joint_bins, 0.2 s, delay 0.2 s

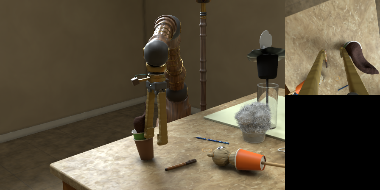R joints 4 45 54 -2 79 -130, 1107 -97 124, 3 -4 -100, -81 -58 0, 70. Camera 2512 -34 669, -96 -7 -26, -7 100 -4

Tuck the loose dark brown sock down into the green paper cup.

127 128 127 128 128 129 127
